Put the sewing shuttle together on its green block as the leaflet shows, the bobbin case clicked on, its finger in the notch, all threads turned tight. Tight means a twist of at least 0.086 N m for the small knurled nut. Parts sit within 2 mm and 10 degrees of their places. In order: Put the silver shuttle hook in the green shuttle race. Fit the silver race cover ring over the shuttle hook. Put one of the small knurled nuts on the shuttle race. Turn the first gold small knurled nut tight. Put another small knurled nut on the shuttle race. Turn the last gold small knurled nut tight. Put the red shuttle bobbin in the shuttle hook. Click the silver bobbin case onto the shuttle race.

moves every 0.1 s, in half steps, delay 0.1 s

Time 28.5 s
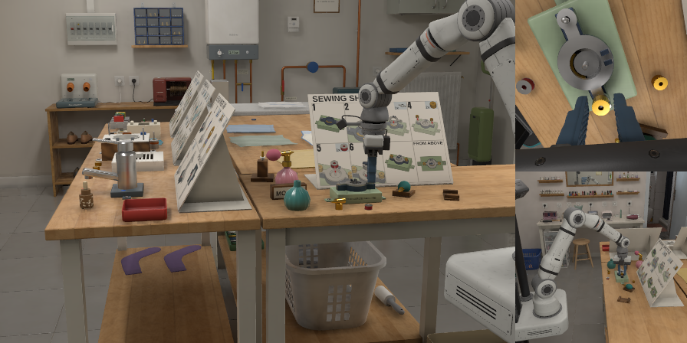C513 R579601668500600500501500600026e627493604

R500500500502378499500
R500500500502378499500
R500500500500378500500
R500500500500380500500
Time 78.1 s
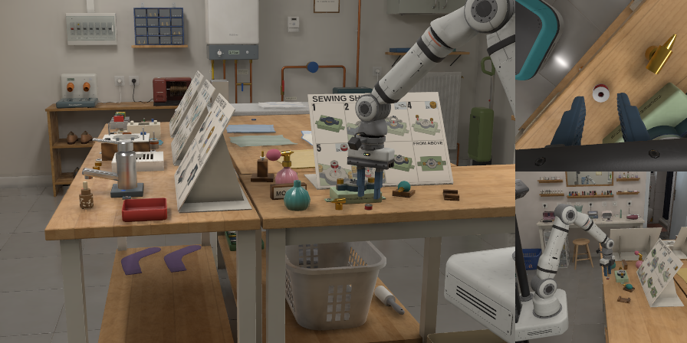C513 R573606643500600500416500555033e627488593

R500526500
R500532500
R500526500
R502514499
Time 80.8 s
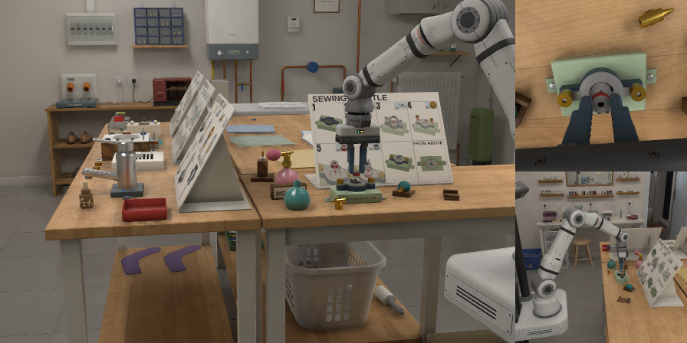C513 R568596666500600499401500485019e623494603

hold
hold
R498508501
R499516498
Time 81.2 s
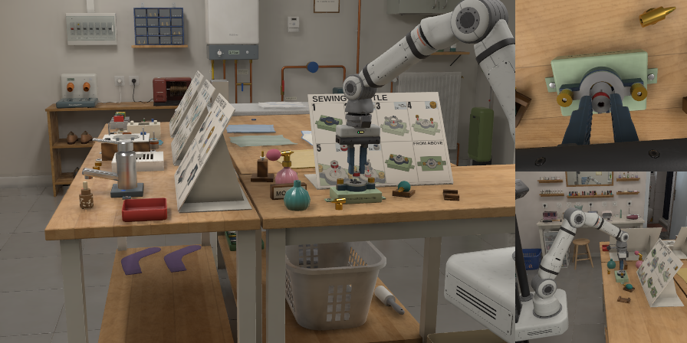C513 R568596666500600500401500484019e623494604

R499520498
R500520500
R500520500
R500516500
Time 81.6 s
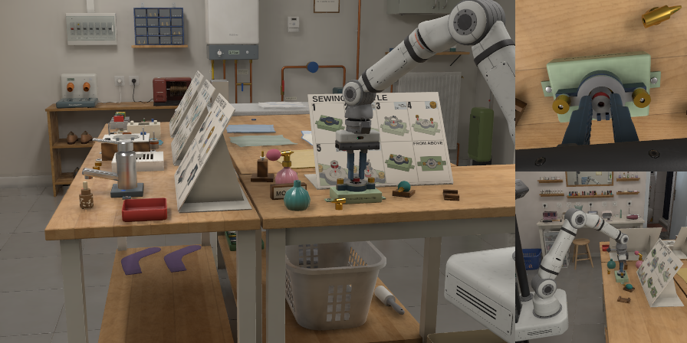C513 R568601666500600499401500484019e622495605

R500508500
hold
hold
R500500500
R500500500500500500511
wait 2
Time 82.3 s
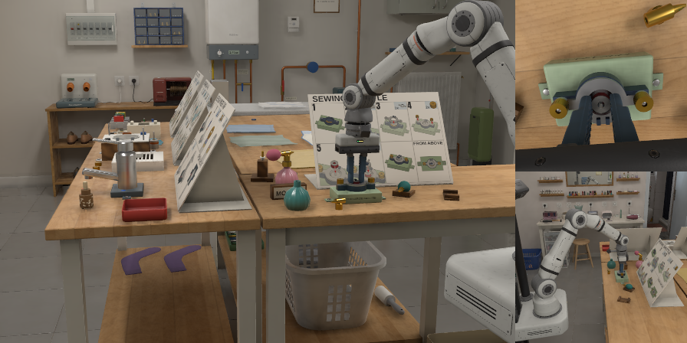C513 R568602666500600500401500484019e622495605

hold
hold
hold
hold
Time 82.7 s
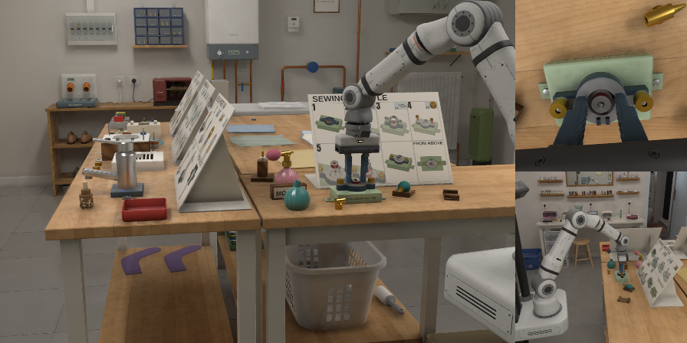C513 R568602666500600500401500484030e622495605

hold
R500484500
R503464501500504500509
R513446507501520502500
R526434516500540500500
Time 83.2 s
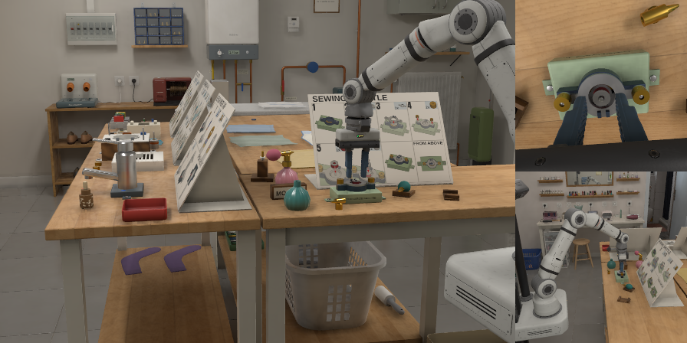C513 R569595666500600500400500490039e624493603

R538420526500560500500
R545412531500574500500
R547410532500578500500
R546414533500578500500
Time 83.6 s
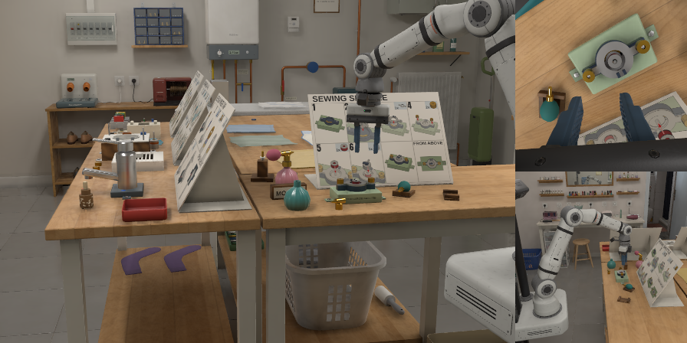C513 R578577673500600500408500540039e631490600

R545418531500580500500
R547418530498580501500
R547418532498580501500
R547418535499580498500
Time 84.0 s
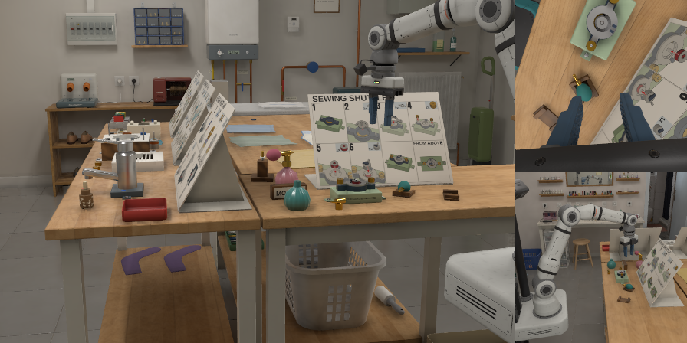C513 R588560679499600500446500584039e637488600

R548416534499578498500
R547418532500574500500
R544426529500564500500
R538442526500552500500
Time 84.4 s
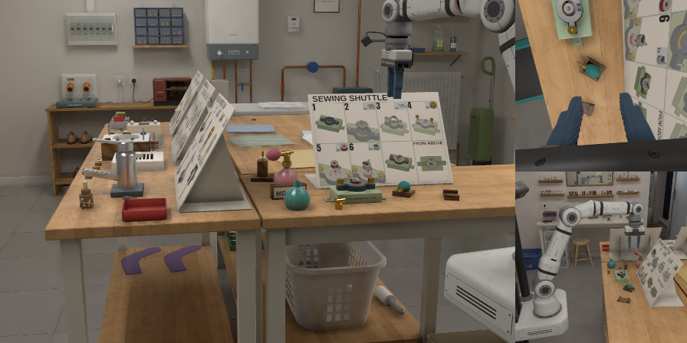C513 R598542686500600500497500600039e639488602

R528464520500536500500
R517480512500522500500
R507492505
R504498503
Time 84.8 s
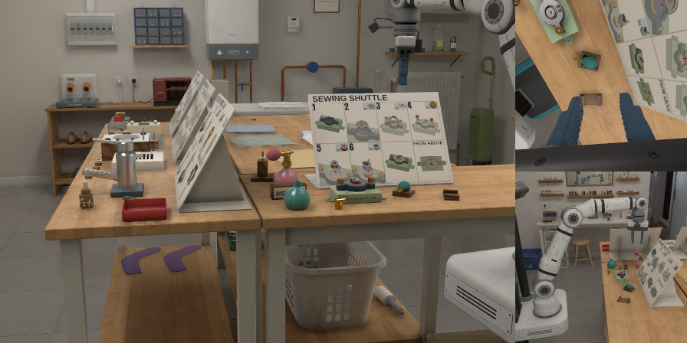C513 R602537689499600500516500599039e640489604

R503500501
hold
hold
B499500502
B498500509
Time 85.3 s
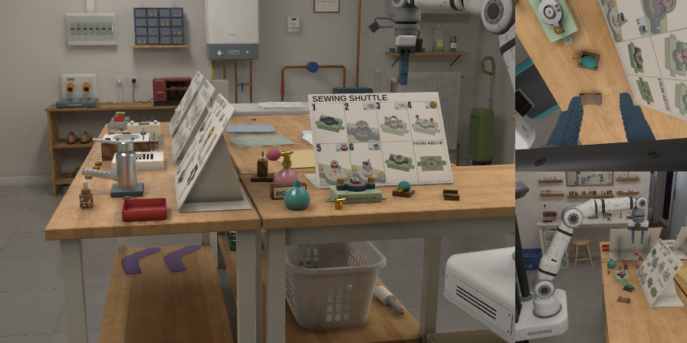C513 R602537689500600500516500599039e640489604

B495500520
R499498498 B492500534
R498498496 B490500547
R497500499 B488501560
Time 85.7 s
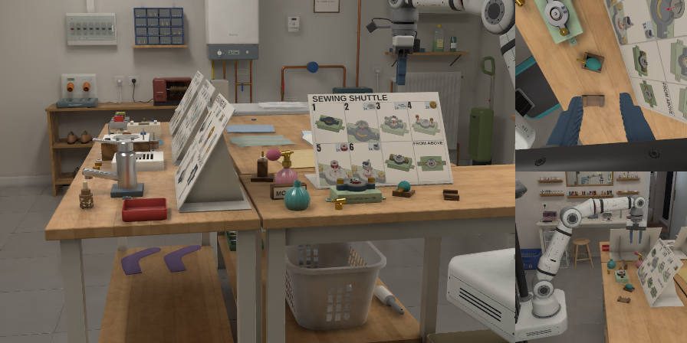C513 R598537684500600500512500599039e639489600

B486501573
B484501583
R501498497 B482503595
R496500497 B481503605
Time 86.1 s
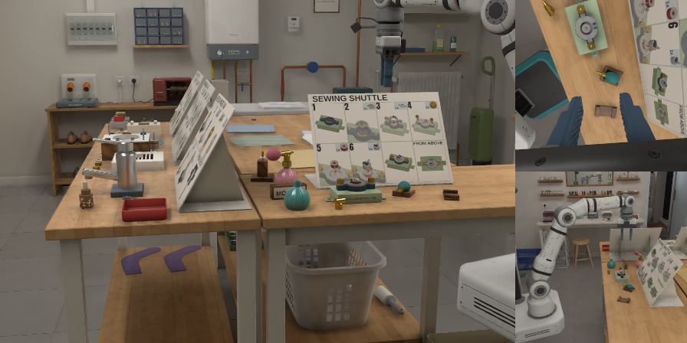C513 R583537668500600500498500600039e635489590

B480503616
R501498497 B480505624
B480506627
B479505633
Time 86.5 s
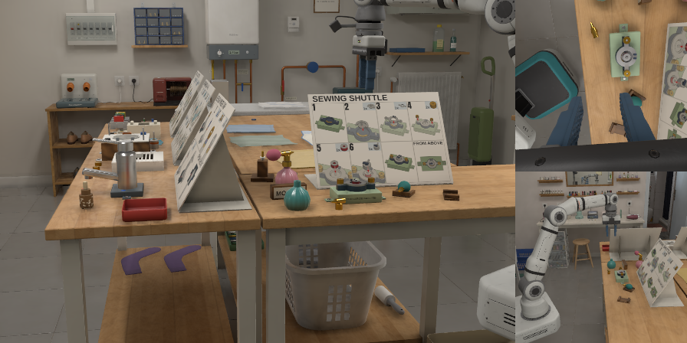C513 R565537642500600500478500598039e633489576

R505496497 B480507636
B482510631
B483508632
B486509630
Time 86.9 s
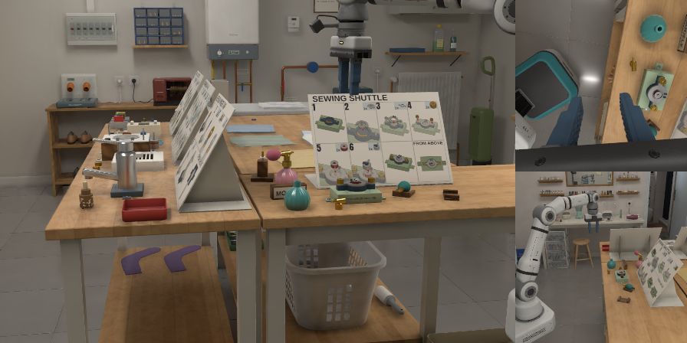C513 R551537610500600500456500590039e633489560

B490513616
B489510598
R509498509 B489509585
B492513569
